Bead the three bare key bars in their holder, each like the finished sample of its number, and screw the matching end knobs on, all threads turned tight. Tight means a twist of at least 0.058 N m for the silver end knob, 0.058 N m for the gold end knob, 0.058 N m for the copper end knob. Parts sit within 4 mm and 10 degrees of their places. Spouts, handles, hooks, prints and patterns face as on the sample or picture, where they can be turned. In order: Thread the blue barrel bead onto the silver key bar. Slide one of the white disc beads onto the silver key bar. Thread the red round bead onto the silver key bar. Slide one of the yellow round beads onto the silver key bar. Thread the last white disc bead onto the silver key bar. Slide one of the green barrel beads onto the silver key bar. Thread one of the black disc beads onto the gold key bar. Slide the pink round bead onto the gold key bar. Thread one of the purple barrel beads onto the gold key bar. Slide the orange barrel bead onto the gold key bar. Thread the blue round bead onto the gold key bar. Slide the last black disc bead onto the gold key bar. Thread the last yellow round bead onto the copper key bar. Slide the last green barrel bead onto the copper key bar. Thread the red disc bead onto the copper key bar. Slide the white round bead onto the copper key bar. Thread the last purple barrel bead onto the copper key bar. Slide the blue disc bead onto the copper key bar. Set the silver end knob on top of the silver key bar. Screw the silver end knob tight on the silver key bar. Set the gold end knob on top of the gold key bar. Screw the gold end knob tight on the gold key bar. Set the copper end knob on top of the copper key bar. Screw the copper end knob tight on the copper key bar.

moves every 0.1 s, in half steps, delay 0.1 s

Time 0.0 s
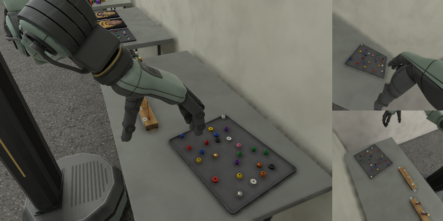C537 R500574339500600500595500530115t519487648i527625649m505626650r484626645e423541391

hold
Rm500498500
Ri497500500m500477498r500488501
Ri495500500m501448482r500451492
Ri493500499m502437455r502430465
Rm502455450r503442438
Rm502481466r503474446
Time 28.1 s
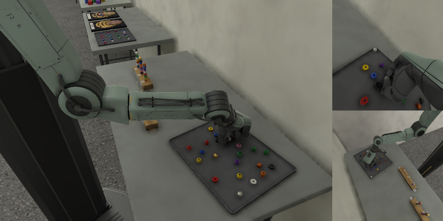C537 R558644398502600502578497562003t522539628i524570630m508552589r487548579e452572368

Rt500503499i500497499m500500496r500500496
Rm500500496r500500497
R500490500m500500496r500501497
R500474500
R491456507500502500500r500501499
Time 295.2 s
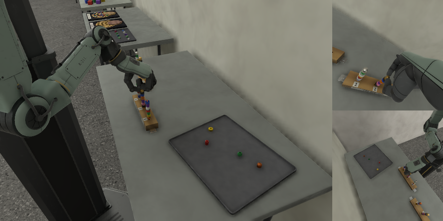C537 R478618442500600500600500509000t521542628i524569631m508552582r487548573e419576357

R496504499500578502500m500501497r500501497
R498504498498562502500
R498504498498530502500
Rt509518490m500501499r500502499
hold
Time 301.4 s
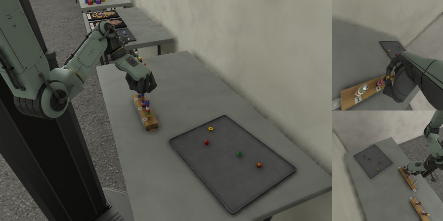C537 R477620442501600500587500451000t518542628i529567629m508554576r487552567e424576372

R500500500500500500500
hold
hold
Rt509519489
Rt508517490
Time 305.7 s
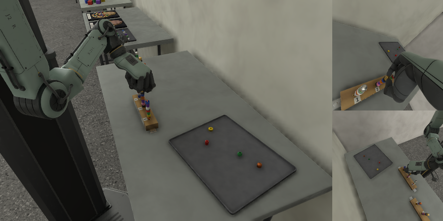C537 R477618442501600500587499451000t517542628i524569630m508552577r487550569e424576372

R500500500500500500500t509518490m500501499r500502499
hold
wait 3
Rt505511495i502491495
Rt500501500i500499500
Rt500499500i500501500
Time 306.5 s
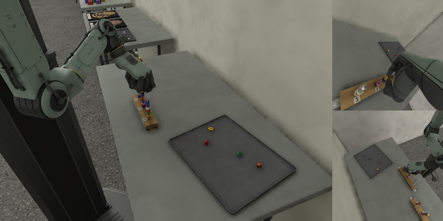C537 R477618442500600500587500451000t518542628i524568630m508554576r487552567e424576372

hold
Rt501499500i500501500
Rt501498500i500501500
Rt500495500i499505500
Rt503493500i499508500m500499506r500498505
Rt503496500i499506500m500498509r500496508
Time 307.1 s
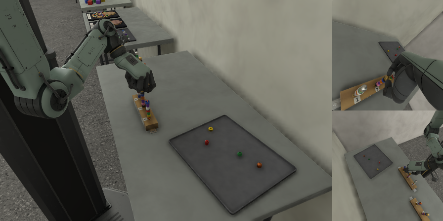C537 R477618442500600500587500451007t518537628i524573630m508554576r487552567e424576372

Rt503500500m500498509r500497508
Rm500500507r500499506
Rm500501505r500500504
Rt501500500r500500503
hold
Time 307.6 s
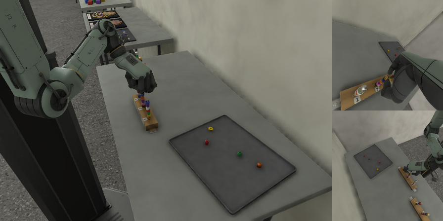C537 R477618442500600500587500451010t522536628i523577630m508552589r487548579e424576372

hold
R500486500
R505470497
R525464480500498500500
R548468461498492502500
R569480446498488502500
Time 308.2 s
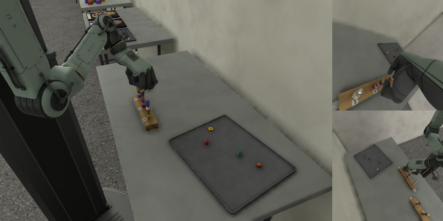C537 R479613440501600500587500451010t522536628i523577630m508552589r487548579e424576372

R580494437500486500500
R585502434500486498500
R585504432500484498500
R587508434501484496500
R585510434499486496500
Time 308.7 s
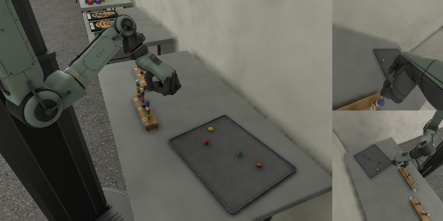C537 R501611424499600500593501464010t522536628i523577630m508552589r487548579e421576365

R585514434498486498500
R587514434500486498500
R587516434501486496500
R585518434499484496500
R583520436498484498500
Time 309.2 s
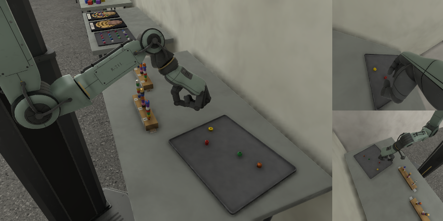C537 R525614406499600500597501477010t522536628i523577630m508552589r487548579e422576365

R585522436500486498500
R585524436500486498500
R585526434500486498500
R585528436500486498500
R582532438498486498500
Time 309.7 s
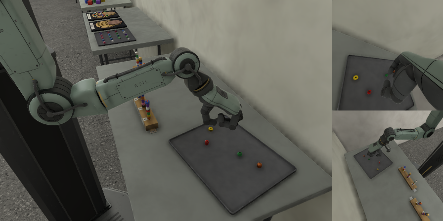C537 R548621388499600500600501492010t522536628i523577630m508552589r487548579e434576368

R582536438498486498500
R580542439500486498500
R569546448500488498500
R557548458500492498500
R536544473500494498500
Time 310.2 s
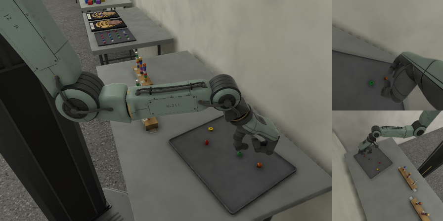C537 R569631371499600500600501505010t522536628i523577630m508552589r487548579e454571365

R518536487
R505522497
R500508500
hold
hold
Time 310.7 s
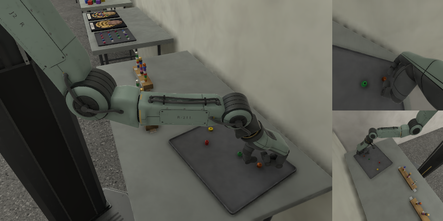C537 R574639367500600500600500507010t522536628i523577630m508552589r487548579e460569363

R506510501
R510522502t500501500i500498500
R508526501t500504500i501495500
R502522500
R500516500i501495500
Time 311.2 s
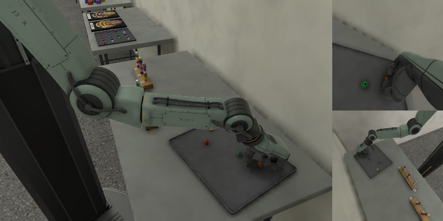C537 R576643368500600500600500507008t522537628i524575630m508552589r487548579e462568363

R500510500t500502500i500495500
R500506500i500495500
Rt500497500i499500500
Rt500499499i500499499m500500499r500500499
Rt500502499i500498498m500500496r500500496
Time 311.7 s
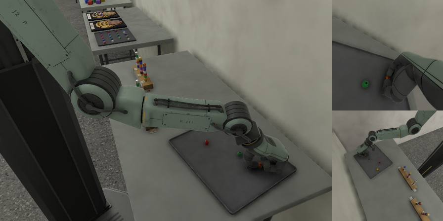C537 R576645368500600500600500507004t522538628i524570631m508552589r487548579e463568363

hold
Rt500503499i500497499m500500496r500500496
Rm500500496r500500497
Rm500500496r500500497
Rt501503499m500500496r500501497
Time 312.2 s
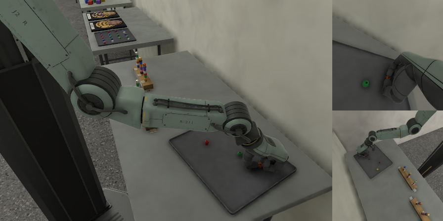C537 R576645368500600500600500507002t522539628i524569630m508553583r487548574e463568363

R500498500m500500496r500501497
R500494500
R500482500i500497499m500501498r500501498
R496464501
R482446511500494500500
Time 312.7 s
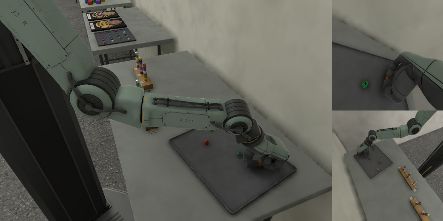C537 R576642368500600500600500507002t523540628i524569630m508553578r487550570e462568363

R466434521500488500500
R446432534500480500500
R430438546500474500500
R421448553500472502500
R417458554500470502500
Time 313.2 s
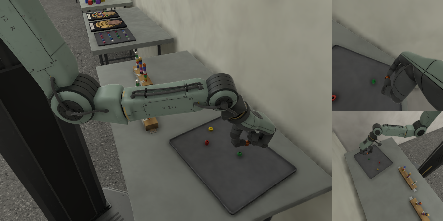C537 R562625376501600499597499524002t523540628i524569630m508554578r487550569e450572365

R415466556502470502500
R413468555502470502500
R413472555502468502500
R410476557502468502500
R410480559502468502500
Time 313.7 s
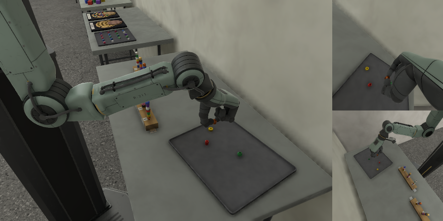C537 R539616391501600500587499550002t523540628i524569630m508554578r487550569e432576366

R410482559500468502500
R408484557500466502500
R408486559502466502500
R408490559502468502500
R408494559502468502500
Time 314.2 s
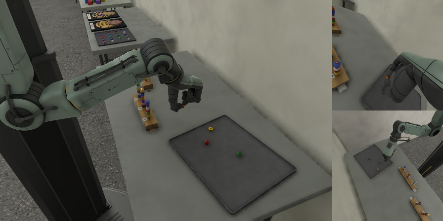C537 R514611407501600499567500574002t523540628i524569630m508554578r487550569e417576364

R408498559502466502500
R410502559502468502500
R417508554502470502500
R430514546502474502500
R450520533502482502500
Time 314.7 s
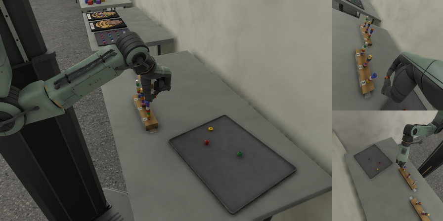C537 R490612422501600499543500590002t523540628i524569630m508554578r487550569e406575358

R471524520502490502500
R487518508
hold
hold
hold
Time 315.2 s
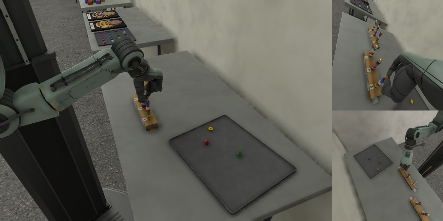C537 R484615426500600500538500593002t523540628i524569630m508554578r487550569e404574355

R502504500
R502508502500498500500
R502508502
R502508500
R500508500
hold
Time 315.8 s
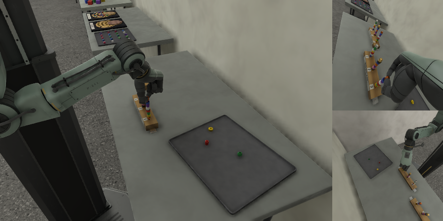C537 R485617426500600500537500593002t523540628i524569630m508554578r487550569e404574355

R500502500
hold
hold
R500500500500522500500t500505499i501496499r500501500
R500500498500544500500t500506498i501495498m500500499r500501499
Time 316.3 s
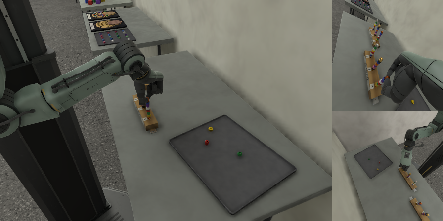C537 R485618426500600500539500592002t523539628i525568630m508554578r487550569e404574355

R498500498500550500500
R498502498500550500500m500500499
R500502498500550500500t501506498m500500499r500500499
R498502498498550500500
R498502500498548498500
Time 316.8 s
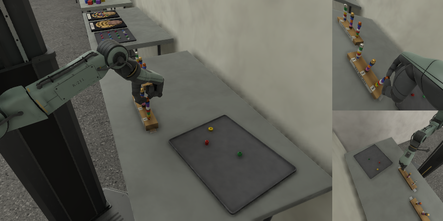C537 R485618425499600500577501564002t522540628i525568630m508554576r487551568e400573348

R498502500500548498500
R498502498500550500500
R498502498500552500500
R498502500498556500500
R498500500498556500500
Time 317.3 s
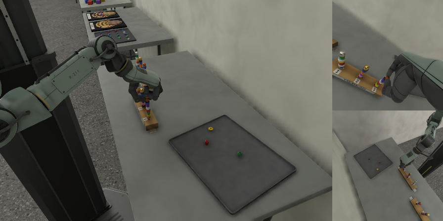C537 R484618425500600501598499521002t521540628i525568630m508554576r487551568e406573344

R498500500500542500500t501503499i500498499
Rt500499500i500500499
Ri500501500
Rt500499500
Rt500499500i500501500
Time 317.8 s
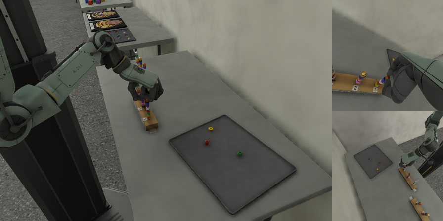C537 R484618425501600500600499497003t521539628i524569630m508554576r487551568e411574347

Rt500498500i500502500
Rt501497500i500502500
Ri500502500
R499500506t500501500i499503500m500499505r500498505
R497500518t500503500m500500507r500499506
R489500519500498502500m500500507r500499506
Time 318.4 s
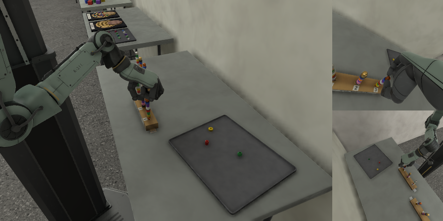C537 R484618425501600500600499497008t522536628i524572630m508553577r487551569e412574347

R476500509500496502500m499500507r500499507
R480500497500494500500m499499506
R498500488500492500500m500499504r500499504
R507500481500494500500m500500502
R504500474500494500500
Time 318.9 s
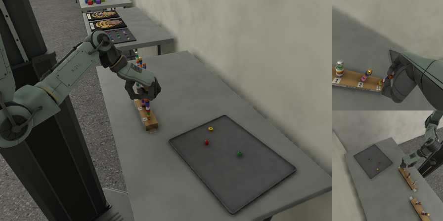C537 R481618427500600500600500503005t522539628i524574630m508552588r487548579e412574346

R497502469498494500500i500499500
R490502472500494500500
R507502483500494500500i500496499
R536502499500494500500i500495499
R539500512500494500500i500497499
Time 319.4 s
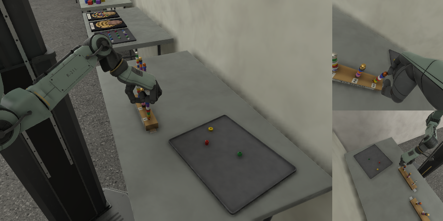C537 R483618421500600500600500508006t522539628i524574631m508552589r487548579e408573342

R514500514500492500500i500499500
R497500518500492500500t502502500i500501500
R495500521500494500500t504503500
R500500524500494498500
R508502526500494498500t504504499
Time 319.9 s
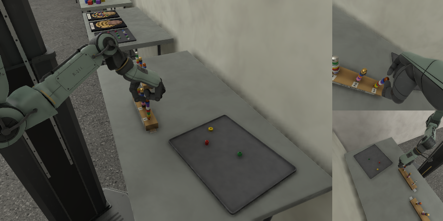C537 R485618425500600500599500515009t520535630i524574631m508552589r487548579e409574346

R494502515500494500500t504506498
R464500497500494500500
R464500484500492500500t500502499
R488500484502492500500t498499500m500500501
R507500483500494502500
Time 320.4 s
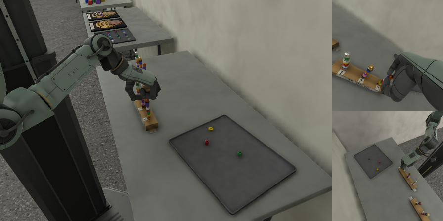C537 R481618427501600500598499522004t524540628i524575631m508552589r487548579e409573343

R510500475498494502500
R502500472500494500500
R496500473502494500500i500497499
R508502487500494500500t500499500i500496498
R535502507500494500500i500495498
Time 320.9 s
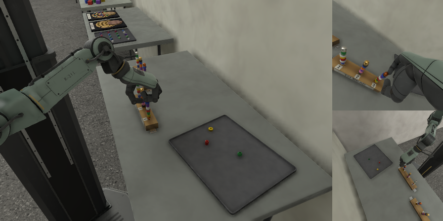C537 R482618421500600500596500528006t523539628i523576631m508552590r487548579e403572340

R535500520500492500500
R511500518500492500500i500500501
R494500515500494498500t501503500i500501501
R491502521500494498500
R496502526500494500500t503504499
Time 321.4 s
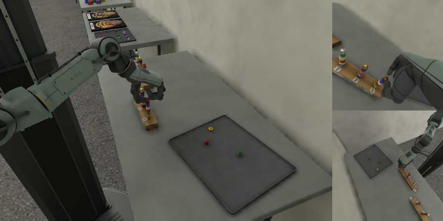C537 R486618425500600500594500534008t520536629i524574631m508552590r487548579e405573345

R504500527500494500500t503505499
R500500516500496500500t503506498
R486500500t501507498
R481500491
Rt499499500
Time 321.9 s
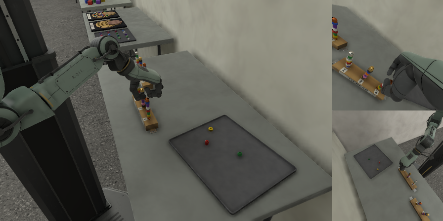C537 R484618428500600500593500538003t524541628i524574631m508552590r487548579e406573345

R496500497t499497501
hold
hold
hold
R487500492500496500500
